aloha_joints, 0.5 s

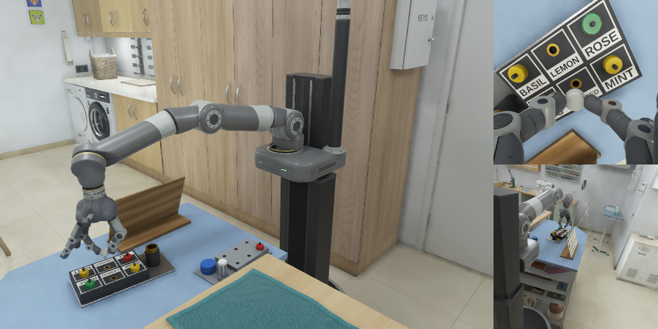R joints 3 71 0 34 -27 90 13, 827 -46 112, 0 -1 -100, 74 -68 0, 20, tips 0 -24 176, 30 105 172, 0 20 178, -30 95 176. Torso joints 779. Base. Camera 1181 979 737, -64 -69 -34, -73 68 -1
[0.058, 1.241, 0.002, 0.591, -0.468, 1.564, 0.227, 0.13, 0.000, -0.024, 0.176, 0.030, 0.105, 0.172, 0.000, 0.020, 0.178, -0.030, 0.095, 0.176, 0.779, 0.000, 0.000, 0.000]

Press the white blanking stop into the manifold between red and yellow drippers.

[0.060, 1.263, 0.004, 0.591, -0.458, 1.533, 0.239, 0.03, 0.000, -0.010, 0.171, 0.030, 0.108, 0.170, 0.000, -0.001, 0.170, -0.030, 0.095, 0.176, 0.779, 0.000, 0.000, 0.000]
